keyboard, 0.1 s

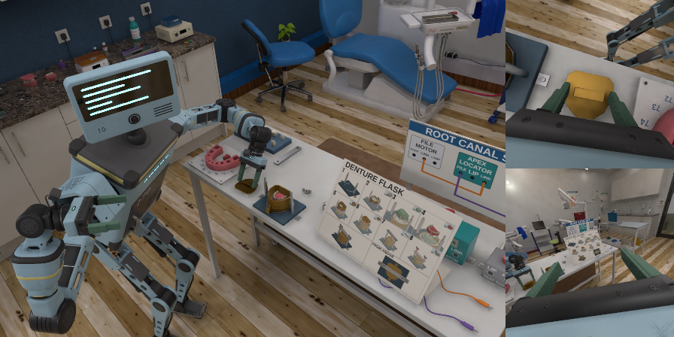R -414 695 771, 99 7 14, 15 -13 -98, 110. L -126 1088 1339, -35 85 -40, -75 0 66, 70. Base. Camera 1969, -6 61 79, 100 9 0

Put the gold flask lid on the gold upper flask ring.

-
